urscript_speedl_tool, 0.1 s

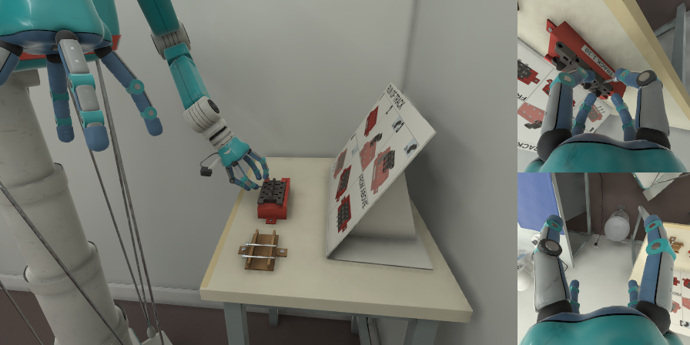R -173 86 281, 3 97 -22, 77 12 63, 126, tips 0 -73 123, 72 0 123, 0 72 123, -72 0 123. L -25 372 732, 57 82 -9, -81 57 12, 42, tips 0 30 124, 25 0 123, 0 -26 123, -26 0 123. Base. Camera 426, -2 43 90, 100 5 0

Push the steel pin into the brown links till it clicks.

speedl(in_tool([0.000, 0.000, 0.000, 0.00, 0.00, 0.00]), a=5) # right
rq_move(0) # right
set_thumb([0.000, 0.000, 0.000]) # right
set_index([0.000, 0.000, 0.000]) # right
set_middle([0.000, 0.000, 0.000]) # right
set_ring([0.000, 0.000, 0.000]) # right
speedl(in_tool([0.000, -0.021, 0.012, 0.00, 0.00, 0.00]), a=5) # left
rq_move(198) # left
set_thumb([0.000, -0.015, -0.003]) # left
set_index([0.000, 0.000, 0.000]) # left
set_middle([0.000, 0.000, 0.000]) # left
set_ring([0.000, 0.000, 0.000]) # left
set_base([0.000, 0.000, 0.00])
